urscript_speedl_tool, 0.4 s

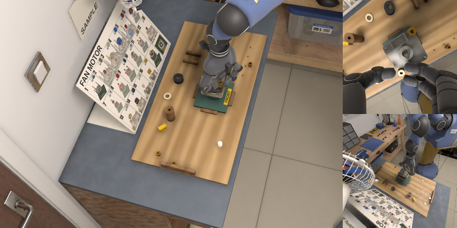R 45 1181 777, 0 100 0, 80 0 60, 16, tips 0 -20 159, 15 18 160, -15 19 161. Base. Camera 1330, -9 87 49, 100 10 0

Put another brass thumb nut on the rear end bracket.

speedl(in_tool([-0.004, -0.045, -0.075, 0.00, -0.01, 0.12]), a=5)
rq_move(211)
set_thumb([0.000, -0.014, 0.000])
set_index([0.000, 0.011, 0.000])
set_middle([0.000, 0.013, 0.000])
set_base([0.000, 0.000, 0.002])
